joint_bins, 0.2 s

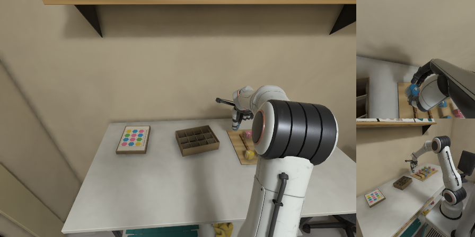R joints 16 22 94 -34 30 29, 732 -219 120, 5 -4 -100, 83 -55 7, 37, tips 21 37 177, 34 95 178, 9 96 178, -14 58 84, -30 58 76. Torso joints 418. Base. Camera 29 151 699, 80 -4 -60, -5 -100 0

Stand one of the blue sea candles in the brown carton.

120 117 137 148 127 99 42 128 128 128 128 128 128 128 128 128 128 128 126 128 129 126 128 128 128 128
